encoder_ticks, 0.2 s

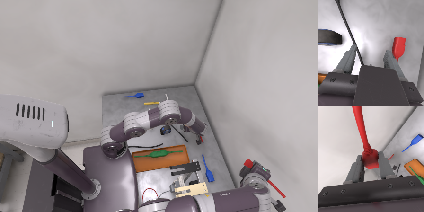R joints 0 12 14 70 -144 -50 34, 600 -92 1231, 58 45 -68, -51 -46 -73, 34. L joints -1 46 6 90 135 -48 -56, 514 295 890, -1 53 -85, 100 -2 -2, 66. Torso joints 672. Base. Camera 164 -207 1905, 16 56 -82, 98 -19 6
2052,2190,2203,2842,410,1480,2434,34,2032,2571,2122,3073,3587,1497,1409,66,672,0,0,2048

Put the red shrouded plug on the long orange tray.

2052,2190,2202,2842,411,1479,2434,0,2034,2663,2076,2940,3630,1440,1334,66,672,0,0,2048
